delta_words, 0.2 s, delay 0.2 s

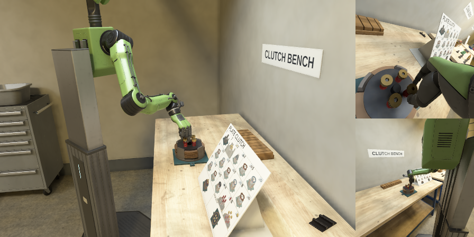R 14 531 1242, 0 100 1, 60 0 -80, 16, tips 14 24 124, 15 66 125, 6 45 64, -10 42 57. Base. Camera 646, -2 32 95, 100 5 0

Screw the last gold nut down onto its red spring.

R left 3 up 20 away 4 tipright 1 open 1t500500500i500502500m500500506r500499507 B500500500
